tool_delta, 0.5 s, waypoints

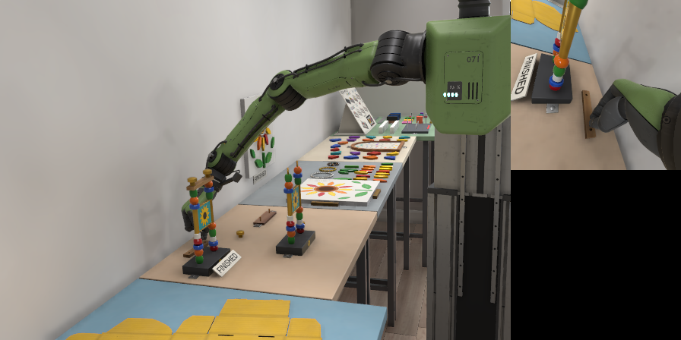R -187 521 1469, 4 100 -5, -82 1 -57, 0, tips 15 39 125, 18 50 125, 6 43 73, -10 40 64. Base. Camera 554, -1 22 97, 100 6 0

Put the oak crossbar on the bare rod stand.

R500499511499492505500t500507497i500497498m500500500r500500500 B500500500
